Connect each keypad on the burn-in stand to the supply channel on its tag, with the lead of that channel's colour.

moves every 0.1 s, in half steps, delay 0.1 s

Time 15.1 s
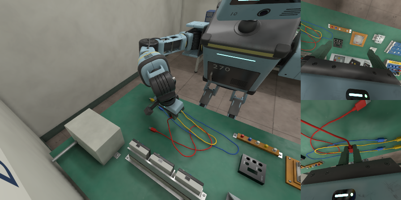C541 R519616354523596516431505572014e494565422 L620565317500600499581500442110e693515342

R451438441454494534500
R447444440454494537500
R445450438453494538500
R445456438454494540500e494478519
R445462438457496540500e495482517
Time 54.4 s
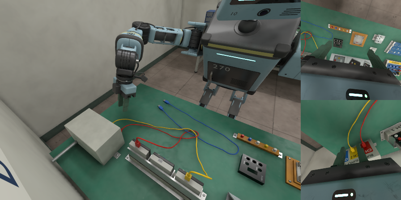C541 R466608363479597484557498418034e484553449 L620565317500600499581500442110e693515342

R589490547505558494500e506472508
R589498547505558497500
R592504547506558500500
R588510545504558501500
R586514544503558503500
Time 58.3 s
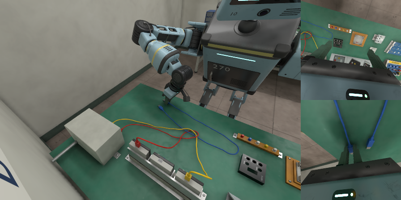C541 R518632396475594523430499428014e487550440 L620565317500600499581500442110e693515342

R493420432463526518500
R488424417456530520500
R486436410454532519500
R485442405453530514500
R485448402450530512500
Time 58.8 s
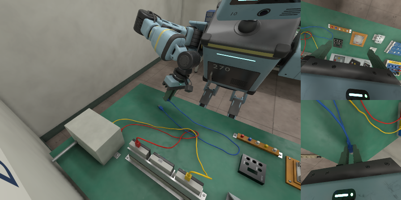C541 R515612377463593498418466454014e492539438 L620564317500600499581500442110e693515342

R485452402447530509500e521486473
R487456400445528508500e520488475
R487460400445526505500e517498472
R487464400443524501500e512508471
R485468399443524498500e512514468
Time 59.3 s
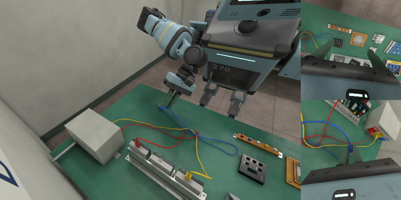C541 R511599349451581467414448499014e497537431 L620565317500600499581500442110e693515342

R484472400443522495500e511522467
R485476399442520494500e509530465
R485480399440518490500e508538464
R484488400438514488500e507548461
R483498408441510488500e505558464
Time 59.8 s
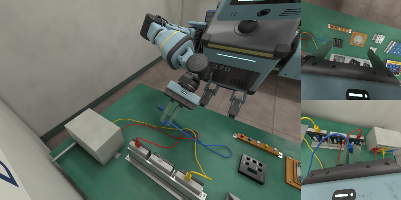C541 R507591322446558440416465542014e501543421 L620564317500600499581500442110e693515342

R486508416445508487500e508562464
R487518436455504487500e504558474
R490526454467502489500e502550483
R491524476
R497516492496500499500
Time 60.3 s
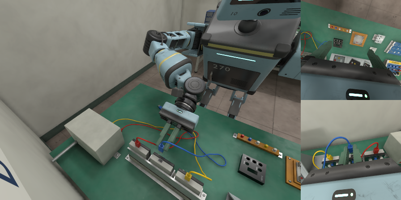C541 R504594302446534423418499557014e502557413 L620564317500600499581500442110e693515342

hold
R500504500
hold
hold
hold
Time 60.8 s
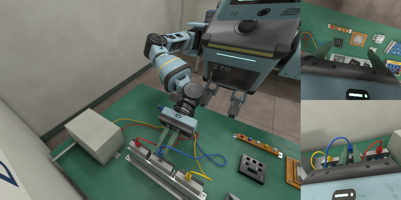C541 R503596301446533422418500557014e503560413 L620565317500600499581500442110e693515342

hold
R500512497501502498500
R500524497503504497500
R501524498
R498516499
R498512499
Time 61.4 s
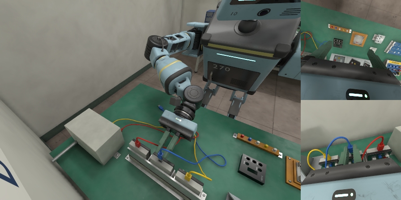C541 R503599300445534424419500558014e503562411 L620565317500600499581500442110e693515342

R500512500
R502512501
R500510500
R500510500
hold
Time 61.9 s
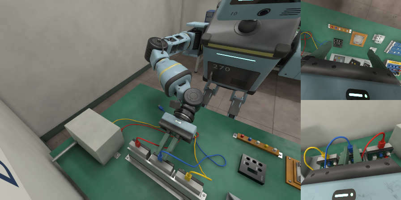C541 R503602300445534423419501558014e503564411 L620564317500600499581500442110e693515342

hold
hold
R500514500
R500526500
R500534500
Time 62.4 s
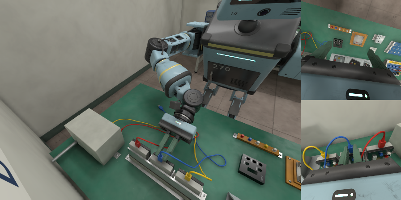C541 R503603300445533423419501558014e503564411 L620564317500600499581500442110e693515342

R498540499
R498534499
hold
hold
R498522499e504494495
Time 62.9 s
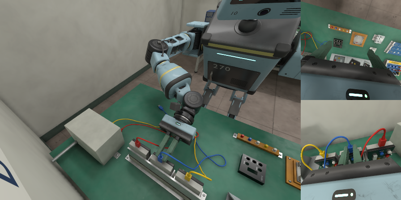C541 R503604300445531423419501558014e503566411 L620564318500600499581500442110e693515342

R498510499e503490497
R498504499
R500498500
R500496500
hold
